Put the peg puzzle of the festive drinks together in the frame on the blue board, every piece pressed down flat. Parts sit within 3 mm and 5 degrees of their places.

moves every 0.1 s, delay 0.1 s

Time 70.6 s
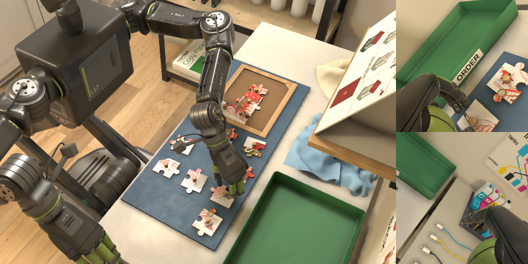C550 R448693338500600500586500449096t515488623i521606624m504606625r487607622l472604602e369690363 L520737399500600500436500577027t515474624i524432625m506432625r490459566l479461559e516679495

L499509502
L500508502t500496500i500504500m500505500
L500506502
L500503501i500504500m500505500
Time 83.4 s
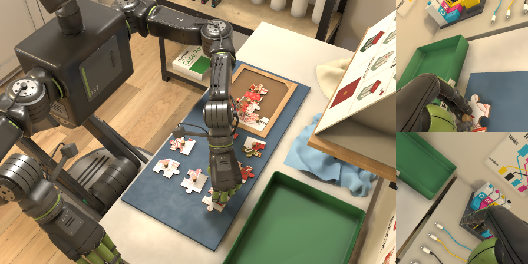C550 R448693338500600500586500449096t515488623i521606624m504606625r487607622l472604602e369690363 L517732397500600499485501599006t515465625i524444626m507444626r490460563l478460557e519684498

L522498548e517496543
L522499548
L522499548
L522498548
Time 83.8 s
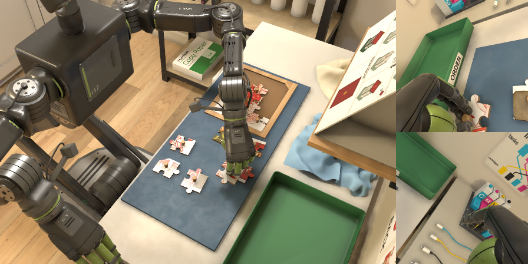C550 R448693338500600500586500448096t515488623i521606624m504606625r487607622l472604602e369690363 L527731417500600499485501599006t515465625i524444626m507444626r490460563l478460557e526684518

L522499548501499501500
L522499548e502501543
L522499548e499500544
L522499548
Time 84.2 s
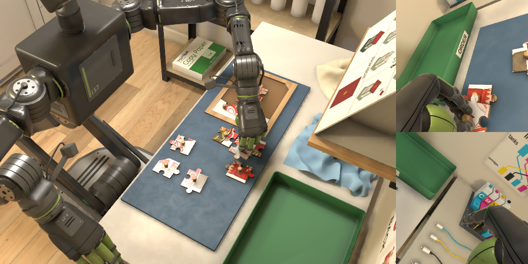C550 R448693338500600500586500448096t515488623i521606624m504606625r487607622l472604602e369691363 L537731438500600500484500599006t515465625i524444626m507444626r490460563l478460557e527685538

L522500548
L522499548
L522499548500499500500
L522500548e489501536
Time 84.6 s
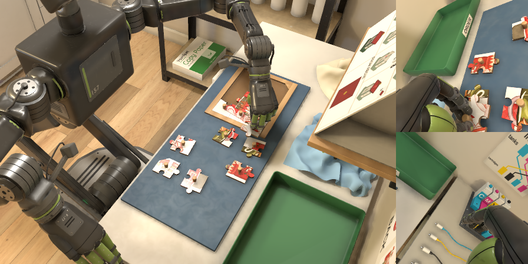C550 R448693338501600500586500449096t515488623i521606624m504606625r487607622l472604602e369691363 L547731458500600500483500599006t515465625i524444626m507444626r490460563l478460557e524688555

L522501547
L520504543
L516509537
L511510524
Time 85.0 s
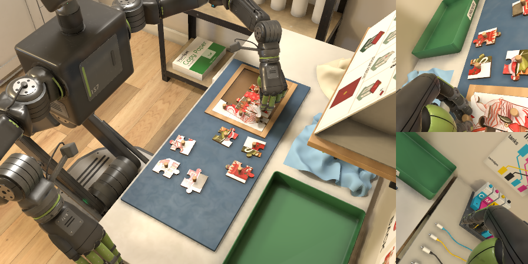C550 R448693338500600500586500448096t515488623i521606624m504606625r487607622l472604602e368690363 L555733475499600500483500599006t515465625i523444626m507444626r490460563l478460557e520689565

L506510512
L502508505500499500500
L500506502
L499503501
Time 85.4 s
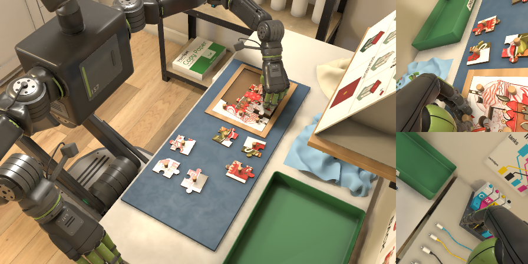C550 R448693338500600500586500448096t515488623i521606624m504606625r487607622l472604602e369690363 L557738480499600500482500598006t515465625i523444626m507444626r490460563l478460557e518691569

hold
hold
hold
L499500501497500495500
L498502502494501490500
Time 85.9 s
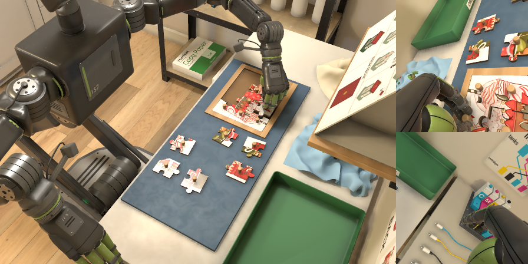C550 R448693338500600500586500449096t515488623i521606624m504606625r487607622l472604602e369690363 L557738480502600498482502598006t515465625i523444626m507444626r490460563l478460557e518692571

L497502502495501493500
L498502501498500497500
L500502500
L500503501
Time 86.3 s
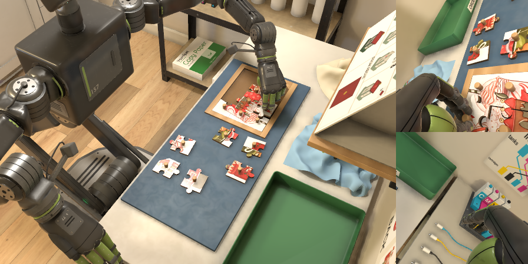C550 R448693338500600500586500448096t515488623i521606624m504606625r487607622l472604602e369690363 L557740480509599494483508598006t515465625i523444626m507444626r490460563l478460557e516693574

L499501501
L498500501500500501500
L499499500501500502500
L500500500502500503500
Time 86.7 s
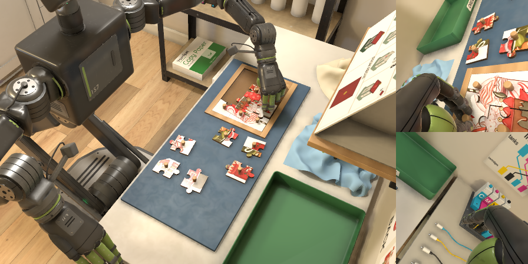C550 R448693338500600500586500449096t515488623i521606624m504606625r487607622l472604602e369690363 L557740480507600495483507598006t515465625i523444626m507444626r490460563l478460557e516693573

L501500500502500504500
L501501499502500505500
L501501500502500504500
L501501500502500503500
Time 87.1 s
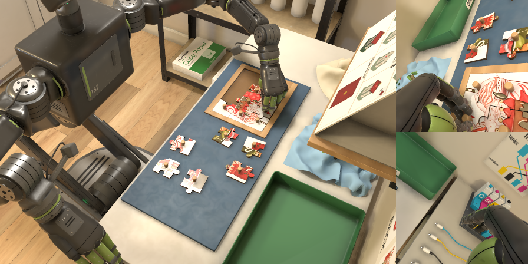C550 R448693338500600500586500449096t515488623i521606624m504606625r487607622l472604602e369690363 L557741479501600498483502598006t515465625i523444626m507444626r490460563l478460557e518693570

hold
hold
hold
L499500501
L499502501t500497499i500501499m500501499
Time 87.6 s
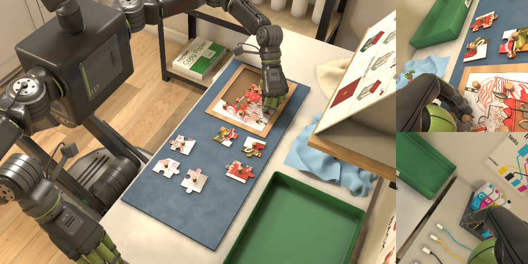C550 R448693338500600500586500449096t515488623i521606624m504606625r487607622l472604602e369690363 L557741479500600499483501598006t515465625i523444626m507444626r490460563l478460557e518693570

L500501501t500499500i500501500m500501500
L500498501t500501500i500499500m500499500
Lt500504500i500497500m500497500
Lt500505500i500495500m500495500
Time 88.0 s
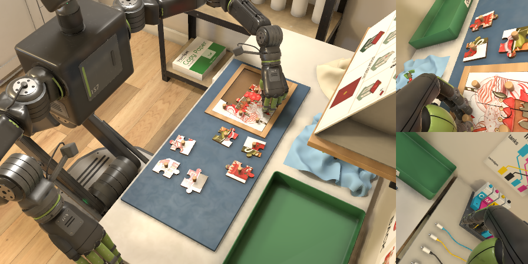C550 R448693338500600500586500448096t515488623i521606624m504606625r487607622l472604602e369690363 L557742480500600499483501598008t515466625i524443626m507443626r490460563l478460557e518693570

Lt500510500i500488500m500488500r500500501l500500501
Lt500506500i500491500m500490500r500500502l500500502
Lm500494500
Lr500500502
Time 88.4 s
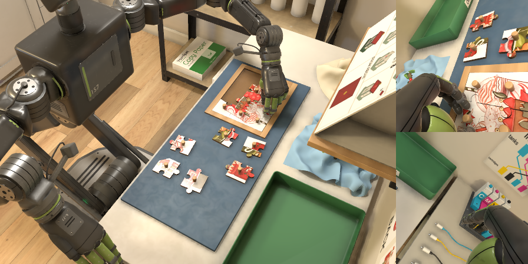C550 R448693338500600500586500448096t515488623i521606624m504606625r487607622l472604602e369690363 L557741480500600499483501598026t515474625i524433625m507432626r490460565l478461558e518693570

L499498501l501500501
L499493501
L499488500
L498485498500502500500e502492498
L495484494500505500500
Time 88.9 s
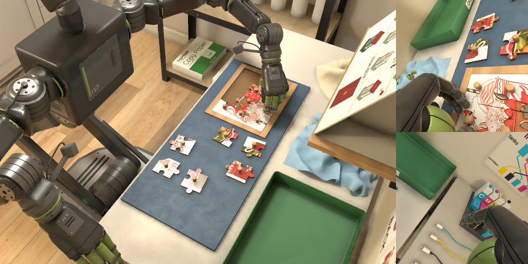C550 R448693338500600500586500449096t515488623i521606624m504606625r487607622l472604602e368690363 L557738479500600499483501599027t515474625i524433625m507432626r490460566l479461559e519692569

L488486486500510500500
L480490478500515500500
L474493470500518500500
L471497466500519500500
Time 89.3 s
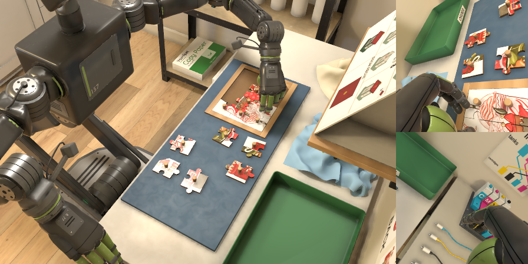C550 R448693338500600500586500449096t515488623i521606624m504606625r487607622l472604602e368690363 L551733472500600499500501600027t515474625i524433625m507432626r490460566l479461559e522691562

Re500500501 L470498465500519500500e511499469
L470499466500519500500e509498469
L470499466500519500500
L470499465500519500500
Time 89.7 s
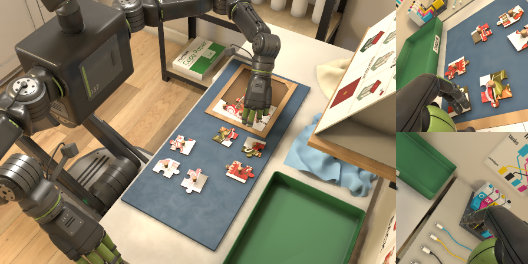C550 R448693338500600500586500448096t515488623i521606624m504606625r487607622l472604602e368690363 L539733458500600500526500597027t515474625i524433625m507432626r490460566l479461559e525690552

L470499465500519500500
L470499466500519500500
L470499466499519500500e502499458
L470499466499519500500
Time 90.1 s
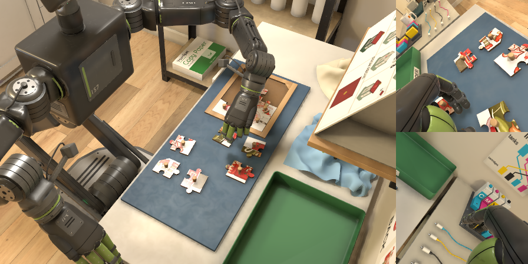C550 R448693338500600500586500449096t515488623i521606624m504606625r487607622l472604602e368690363 L525733441500600501556500583027t515474625i524433625m507432626r490460566l479461559e527691530

L471499466500519500500
L470500466500519500500
L470502466499519500500
L471505466499518500500e485503451
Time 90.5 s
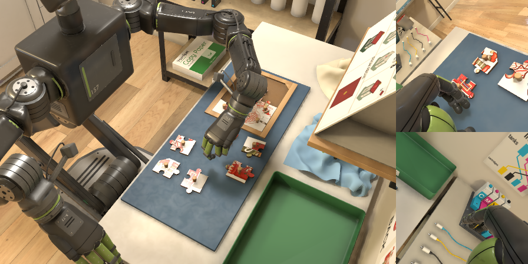C550 R448693338500600500586500448096t515488623i521606624m504606625r487607622l472604602e368690363 L513733427500600501575500566027t515474625i524433625m507432626r490460566l479461559e525692515

Re501501500 L474506470500518500500e482501453
L477506475500517500500e481500459
L485506484499512500500e485504470
Re499498500 L492503492499507500500e491502484
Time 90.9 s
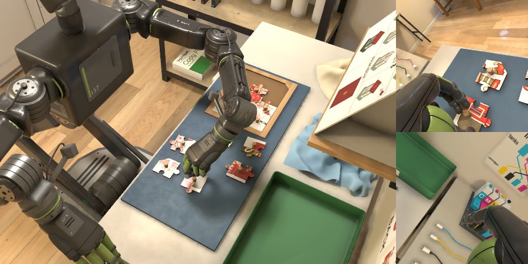C550 R448694337500600500586500448096t515488623i521606624m504606625r487607622l472604602e369691363 L502736414500600501590500544027t515474625i524433625m507432626r490460566l479461559e518693495

Le496501492
Re502504499
hold
hold
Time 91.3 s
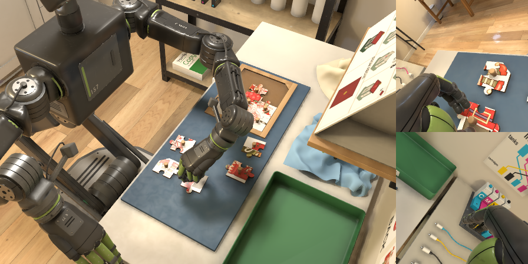C550 R448693338500600500586500449096t515488623i521606624m504606625r487607622l472604602e369691363 L500737412500600500593500538027t515474625i524433625m507432626r490460566l479461559e516695491

L500501500
L500506500500501499500
L499508501
L499508501500500500500t500494500i500505500m499506500
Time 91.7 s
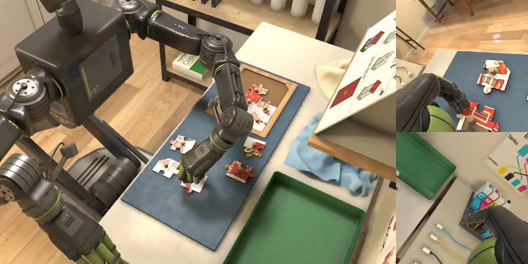C550 R448693338500600500586500449096t515488623i521606624m504606625r487607622l472604602e369690363 L500739411500600500593500537027t515474625i524433625m507432626r490460566l479461559e515696491

L500506501
L500503501t500494500i500505500m500506500
Lt500495500i500506500m500506500
Lt500495500i500505500m500506500
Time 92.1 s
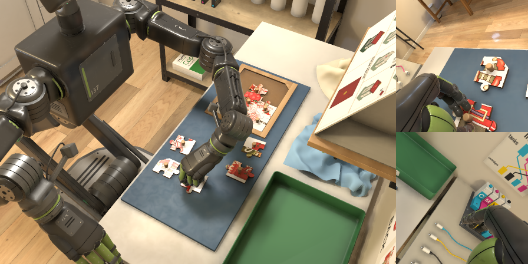C550 R448693338500600500586500449096t515488623i521606624m504606625r487607622l472604602e369690363 L500742411500600500593500538015t515468625i524438626m506439626r490460566l479461559e515697491

Lt500495500i500506500
Lt500496499i500502499m500503499
L500499502i500502499r500500498l500500499
Lt500496499i499503499m500502499l500500498
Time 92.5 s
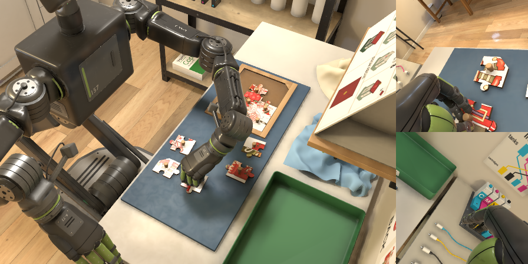C550 R448693338500600500586500448096t515488623i521606624m504606625r487607622l472604602e369690363 L500742411500600500593500537006t515464625i524442626m506444625r490460566l479461559e515697491

L500497501r500500497
L499494501
L499489501l500500499e500491500
Re500500500 L500487502
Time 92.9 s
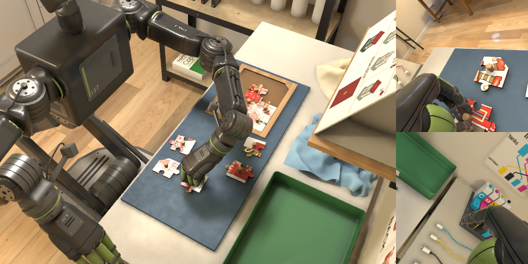C550 R448693338500600500586500448096t515488623i521606624m504606625r487607622l472604602e369690363 L500741411500600500593500538005t515464625i524443626m506445625r490460563l479461557e515697491

L500487502
L500489501
L499495501
L499497501
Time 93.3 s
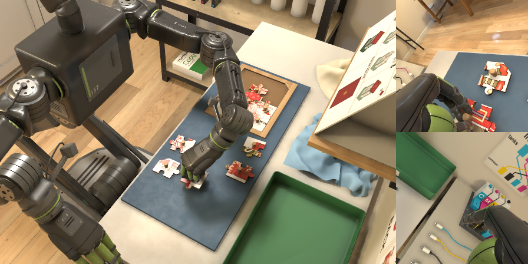C550 R448693338500600500586500449096t515488623i521606624m504606625r487607622l472604602e369690363 L500736411500600500593500537005t515464625i524443626m506445625r490460563l478460557e515693491

hold
hold
L500496503500498500500
L501493504500495500500
